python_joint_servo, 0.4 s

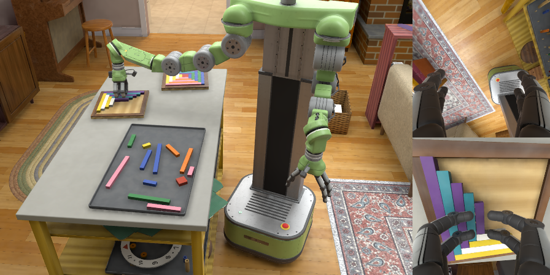R joints 84 57 5 43 137 135 22, 177 -794 842, 11 5 -99, 89 44 12, 21, tips 18 -19 130, 18 18 130, -18 18 130, -18 -19 131. L joints 9 -25 91 46 58 -146 129, 473 255 833, 0 1 -100, -19 -98 -1, 126, tips 18 74 147, 18 -74 147, -18 -74 147, -18 74 147. Torso joints 607. Base. Camera 1644 415 1848, -74 -36 -57, -43 90 -2
right.servo_j([1.460, 0.995, 0.082, 0.742, 2.384, 2.355, 0.380])
right.gripper.move(0.021)
right.move_thumb(0.018, -0.019, 0.130)
right.move_index(0.018, 0.018, 0.130)
right.move_middle(-0.018, 0.018, 0.130)
right.move_ring(-0.018, -0.019, 0.131)
left.servo_j([0.149, -0.428, 1.582, 0.797, 1.012, -2.540, 2.243])
left.gripper.move(0.126)
left.move_thumb(0.018, 0.074, 0.147)
left.move_index(0.018, -0.074, 0.147)
left.move_middle(-0.018, -0.074, 0.147)
left.move_ring(-0.018, 0.074, 0.147)
torso.move(0.607)
base.move(0.000, 0.000, 0.000)

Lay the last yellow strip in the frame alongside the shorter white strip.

right.servo_j([1.387, 0.748, 0.414, 0.837, 2.069, 2.744, 0.096])
right.gripper.move(0.024)
right.move_thumb(0.018, -0.021, 0.130)
right.move_index(0.018, 0.020, 0.130)
right.move_middle(-0.018, 0.020, 0.130)
right.move_ring(-0.018, -0.020, 0.131)
left.servo_j([0.149, -0.427, 1.581, 0.796, 1.012, -2.539, 2.243])
